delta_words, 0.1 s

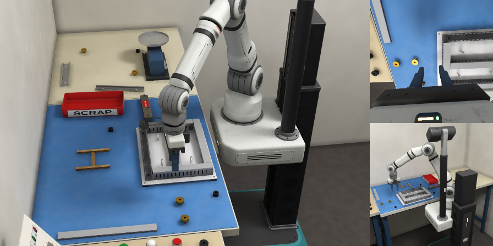R -28 998 1225, 0 100 0, -18 0 98, 38. Base. Camera 1959, 0 57 82, 100 0 0

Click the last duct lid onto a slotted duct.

R left 37 down 1 near 57 cw 1 open 4 B500500500
